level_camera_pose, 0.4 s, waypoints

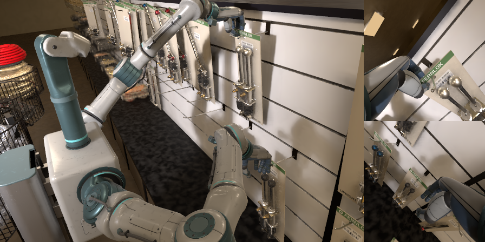R 189 576 719, 8 99 6, 79 -10 60, 27, tips 15 26 122, 21 69 123, 4 68 123, -12 69 119, -28 71 108. L 201 194 1043, 40 86 32, -84 48 -24, 0, tips 15 -39 122, 19 -53 120, 4 -49 123, -12 -49 118, -28 -51 106. Camera 1564, -4 46 89, 100 8 0
R547644430508599506579490560027t500500500i500500500m500500500r500500500l500500500 L550548511540586532416548476000t500500500i500500500m500500500r500500500l500500500

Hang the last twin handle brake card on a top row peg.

Ri500500499m500499500r500499500l500500499 L550549511540586532416548476004t500505500i500496501m499496500r500496500l500496501
